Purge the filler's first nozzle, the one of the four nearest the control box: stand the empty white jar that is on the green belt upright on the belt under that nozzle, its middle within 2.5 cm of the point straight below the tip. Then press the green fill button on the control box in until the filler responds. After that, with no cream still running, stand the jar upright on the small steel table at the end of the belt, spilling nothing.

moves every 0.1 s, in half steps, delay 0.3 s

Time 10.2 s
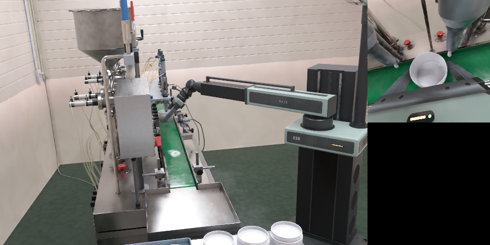C518 R462684838430571492489500599099e528637827

hold
hold
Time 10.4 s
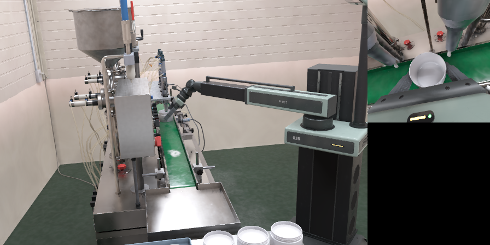C518 R462684838430571492489500599091e528637827

hold
R500490497501500504500
R500482490500500510500
R502484470499500508500
R505488449499500506500
R508494430
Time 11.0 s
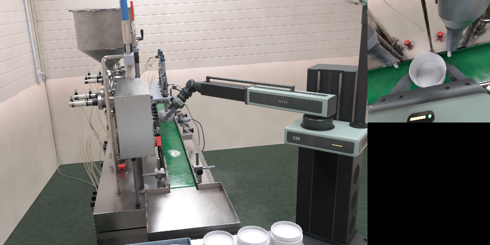C518 R462683838428569492489500599091e530637826

R509498416
R510500407
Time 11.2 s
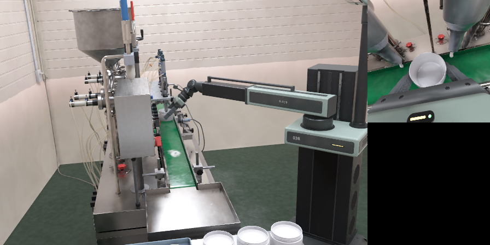C518 R463682834426567492489500599091e532637821

R510500404
R508500411
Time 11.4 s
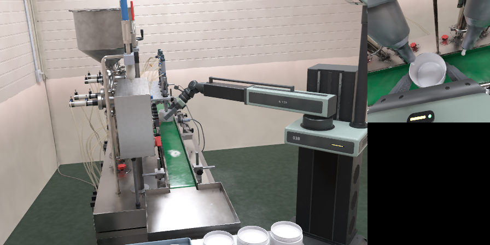C518 R464681825425566492489499599091e533637812

R507502423
R507506438499498496500
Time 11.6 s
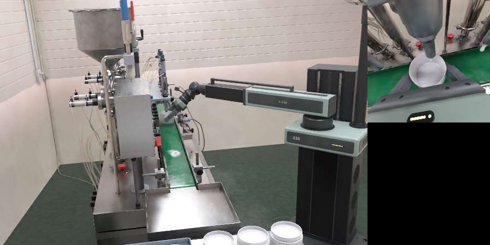C518 R465681815425566492489499599091e535637802

R505510455499498493500
R501514476498500491500
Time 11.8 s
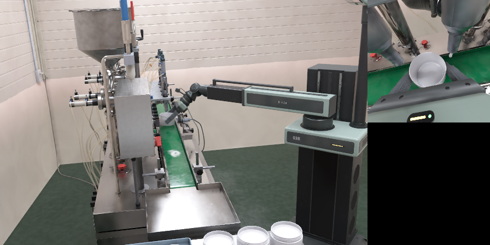C518 R466681805426566492489499599091e536637794

R499514493501500492519
R499510498501500494500
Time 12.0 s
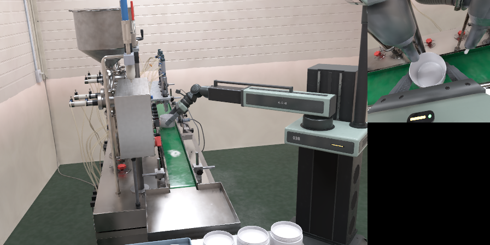C518 R467682799427568492488500599091e536637790

R499504498500500497500
hold
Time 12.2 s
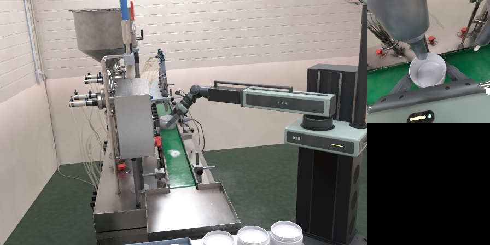C518 R467684797429570492489500599091e535637789

hold
hold
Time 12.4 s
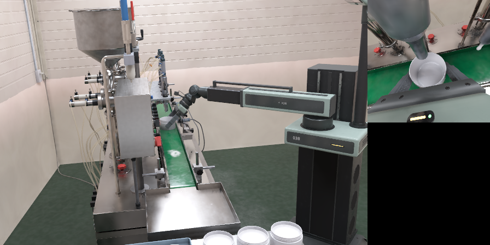C518 R467685797430571492489500599091e534637789

hold
hold
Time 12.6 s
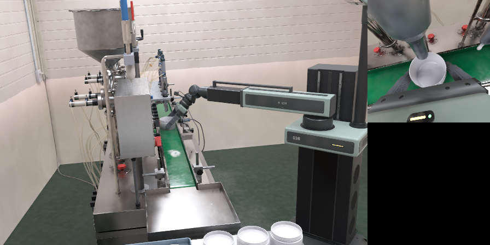C518 R467685797430571492489500599110e534637789

R508490501499500506500
R517478502499500511500
R528466503498500520500
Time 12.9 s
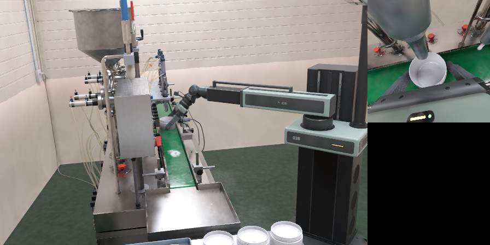C518 R467685797430571492489500599110e534637789

R537454501497500525500
R547440495497500531500
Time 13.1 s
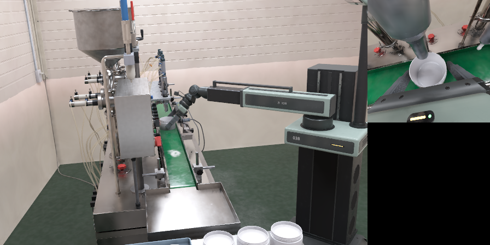C518 R468683797428569492489500599110e538637789

R550434483496498534500
R534444447496494527500
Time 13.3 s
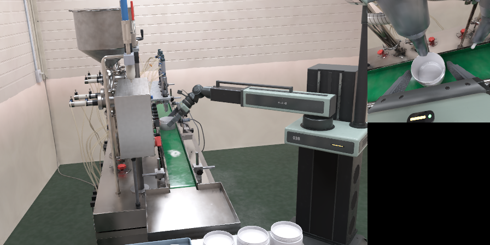C518 R471679798423563491489500599110e545637789

R514460412497490518500
R497474394499490511500
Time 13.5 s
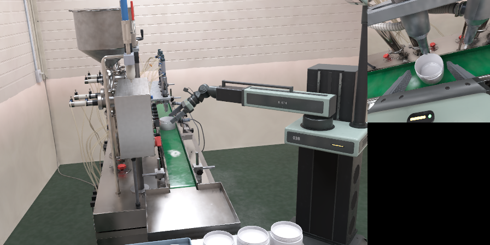C518 R475675797418556491489500599110e550637788

R489482391499488508460
R487486392499488506460
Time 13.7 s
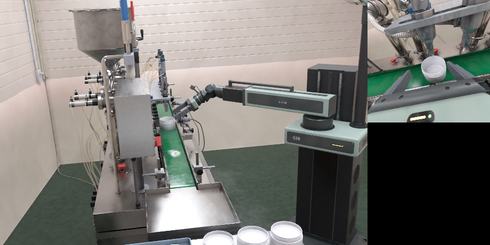C518 R480668790412546487486500599110e559637781

R487488392498488504460
R488488389498488504460
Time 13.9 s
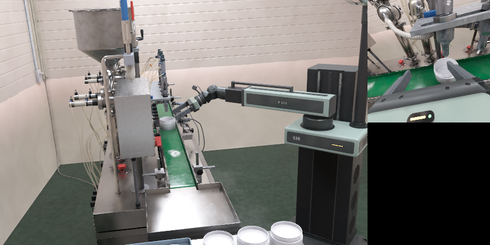C518 R479665778411542484482500598110e559637772

R487488392498486504460
R487488392498486504460
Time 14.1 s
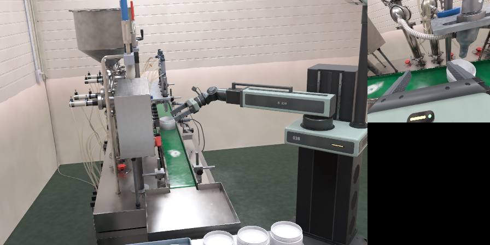C518 R478664766411540480478499598090e559637764

R487488392498488504460
R487488392498488504460
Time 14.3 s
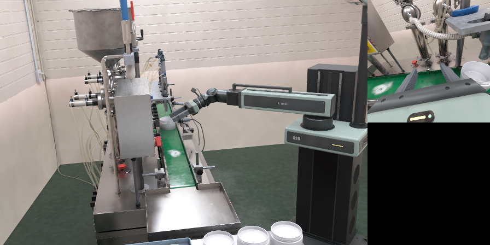C518 R477663754411539476474500596070e558637756

R489486394497488505468
R491484394497488505500
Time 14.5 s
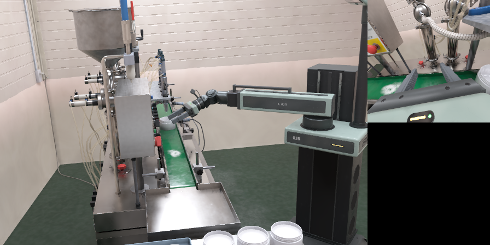C518 R475662742412537471469500595047e557637748

R492484391498488507500
R491484394498490507500
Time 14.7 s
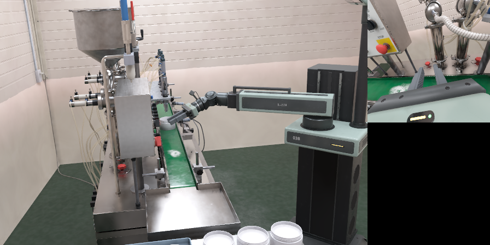C518 R474661730412535467465500594030e556637741

R493482393495490507500
R495480391495490507500
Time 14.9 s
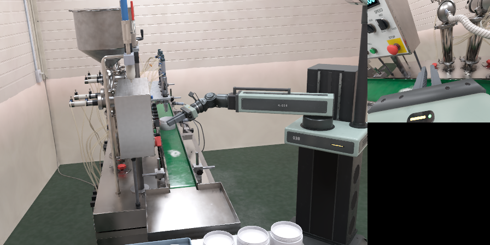C518 R473659718413533463461500592000e555637733

R496480393496490508500
R497478392496490508500
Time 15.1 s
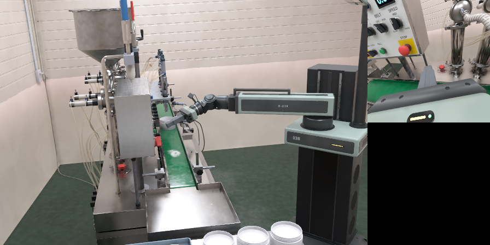C518 R472658706414531460458500591000e554637725

R499476393495490509500
R498476396495490509500
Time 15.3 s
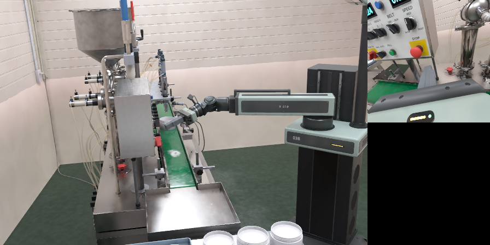C518 R472656694414528457455500589000e554637717

R498478399496490508500
R500480408495492507500
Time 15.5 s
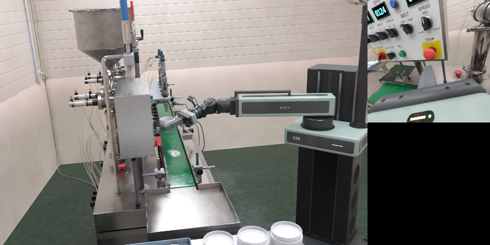C518 R471653682415524453452500588000e553637709

R500482423495494507500
R500486446497494505500
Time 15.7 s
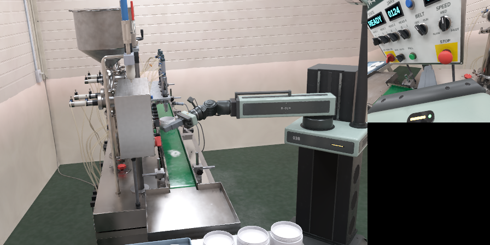C518 R471652674416522451450500586000e553637706

R501490463
R501494482
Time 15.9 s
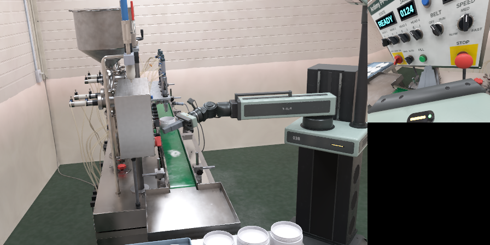C518 R471649661417518448447500585000e552637696

hold
hold
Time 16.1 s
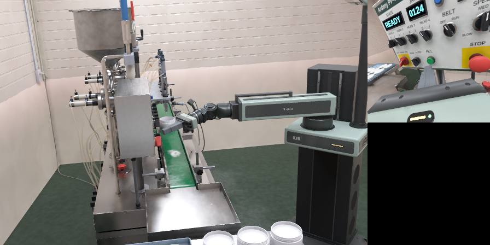C518 R471648657417517446445500584000e552637695

R489498499
R478498498500500500500
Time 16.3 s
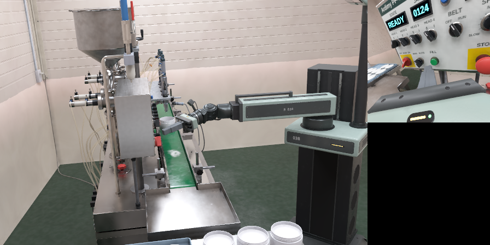C518 R471648654417516446445500584000e552637693

R473498499
R476498499
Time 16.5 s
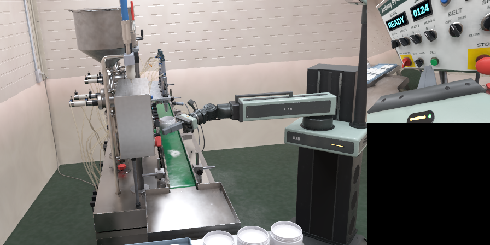C518 R471648654418516446445500583000e551637693

R479498499
R482498497500500500500
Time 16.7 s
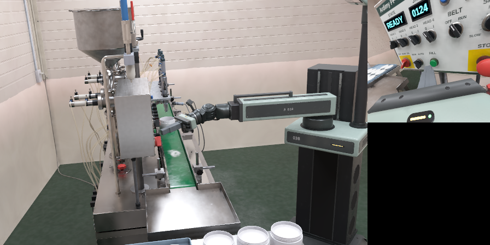C518 R468647654418515446445500583000e548637693

R489498499
hold
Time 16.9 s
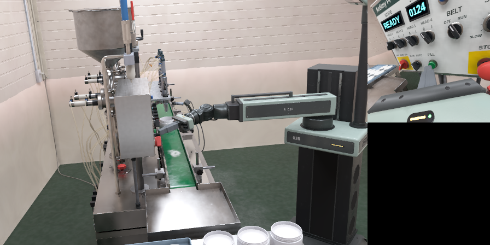C518 R466647654418515446445500583000e545637692

hold
R517500502
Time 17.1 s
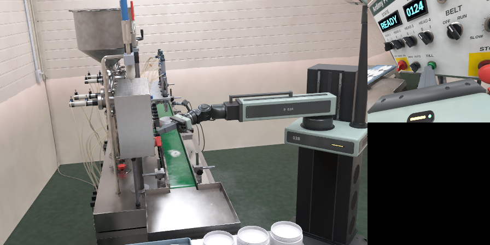C518 R464647653418515445445500583000e544637692

R533500509
R534506539503502497500
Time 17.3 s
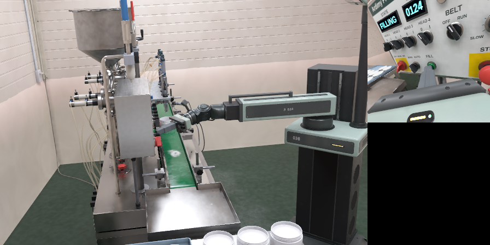C518 R464647653418515445445500583000e544637692

R527514571503504495500
R517520594504508492500
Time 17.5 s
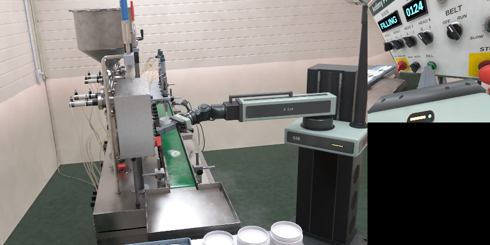C518 R466647654418515446445500583000e548637693

R509522606505508491540
R507524610505508491540
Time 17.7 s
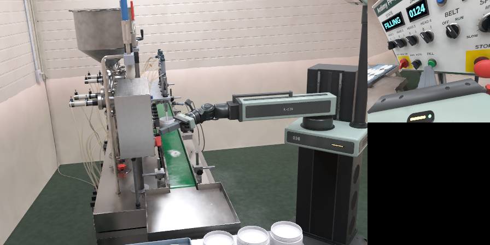C518 R469648657417516446445500584000e550637695

R507524610505510491540
R507522610505510491540
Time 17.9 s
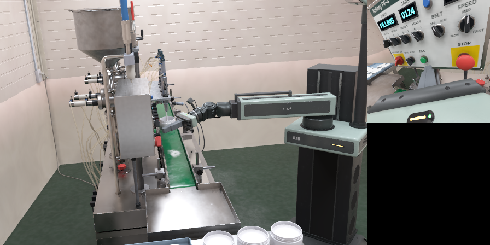C518 R471650670416520449448500586000e553637706

R508522612505510491540
R511522612505510491540
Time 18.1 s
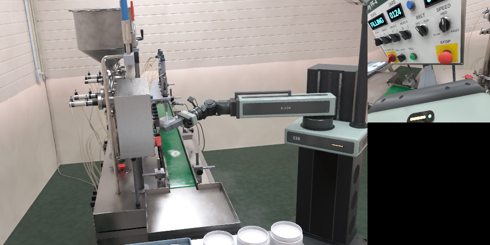C518 R472653682415523452451500587000e554637714

R512520611504510492540
R512518611504512492539
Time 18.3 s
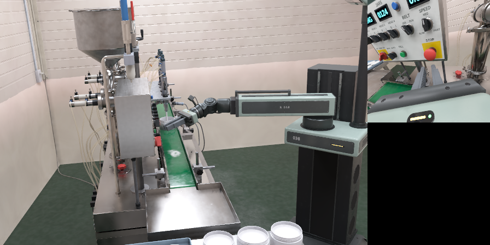C518 R473655695415527455454500589042e555637722

R514516610505512493500
R514514610503512495500
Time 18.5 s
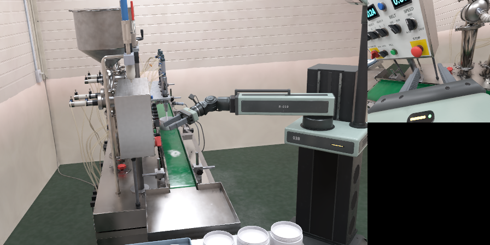C518 R474657704414529458456500590071e556637727

R515514611502512493500
R516516613502512493500
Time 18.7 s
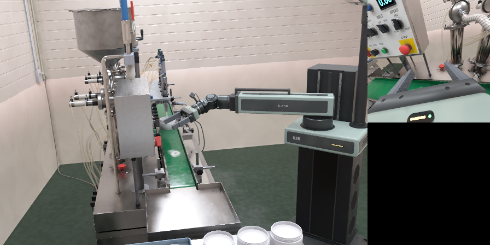C518 R476659719413533463461500592110e558637738

R518514611502512493500
R518512611503512495500
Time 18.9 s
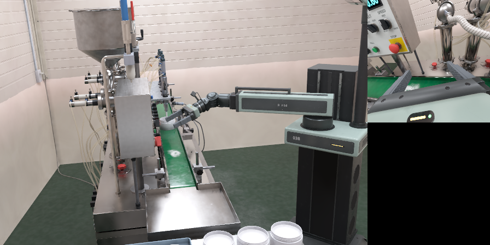C518 R477660732412535467465500594110e559637746

R518512609503512495500
R518512611502512493500
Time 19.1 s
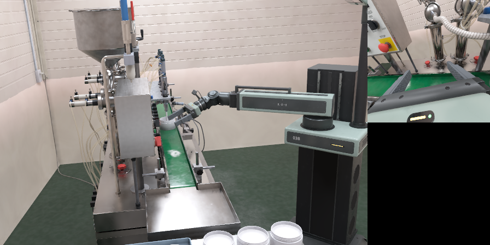C518 R479662741412537470468500595110e560637750

R517512610501512494500
R518512611501514494500
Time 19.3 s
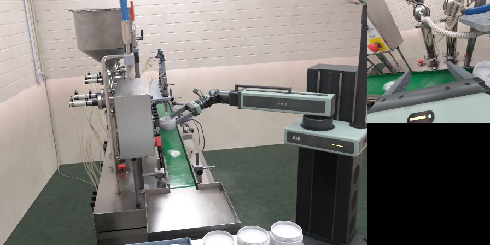C518 R481663753412538474471500596110e562637758

R518512609501514494500
R518510599502512496500
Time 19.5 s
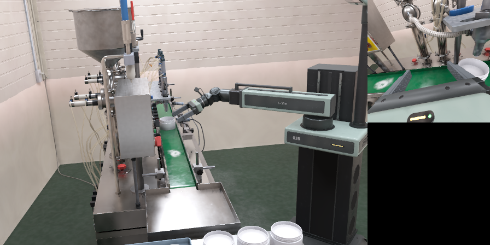C518 R483664769411541479477500597110e563637771

R515508588502510496500
R511506565502508496500
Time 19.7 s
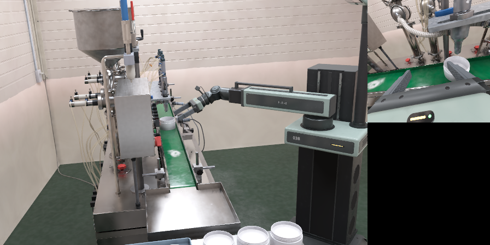C518 R485666781411543483481501598110e565637779

R507506543
R504502520
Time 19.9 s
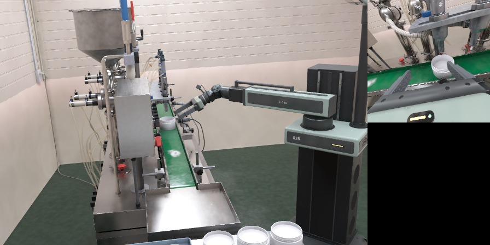C518 R487667791411544487485500599110e566637786

hold
R500500500
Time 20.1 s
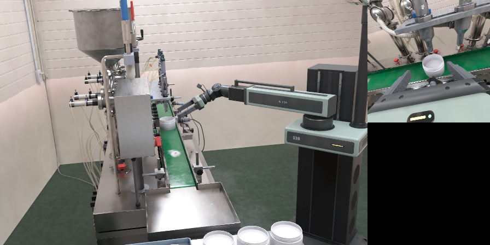C518 R488667798411545489488500599110e566637789

hold
R497502500
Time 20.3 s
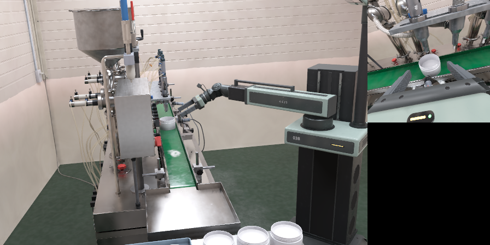C518 R488667800412545489488500599110e566637790

R489506499500502497500
R476514496499502493500
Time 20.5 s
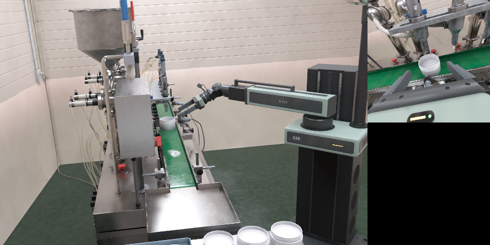C518 R488667800412545489488500599110e566637790

R462522495501500489500
R452528495503500485500
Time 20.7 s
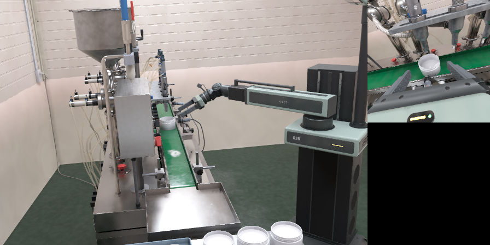C518 R488668800412546489488500599110e565637790

R451532493502500483500
R457532494502500483500
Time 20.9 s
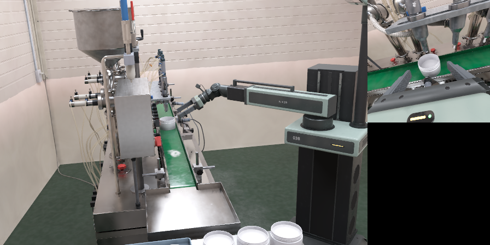C518 R485670799413549490489500599110e560637789

R463530496502500483500
R468530495502500483500
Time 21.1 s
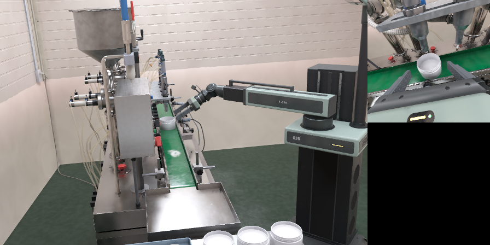C518 R479673798416554490489500599110e553637789

R471530495502500483500
R475528497502500483500
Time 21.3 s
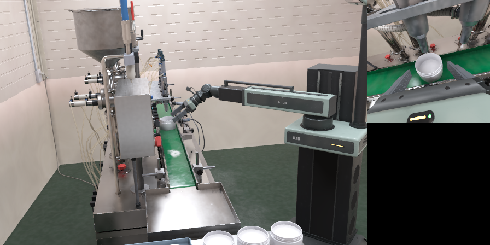C518 R475676798419558491489500599110e550637789

R480524498502500486500
R486518498501500489500
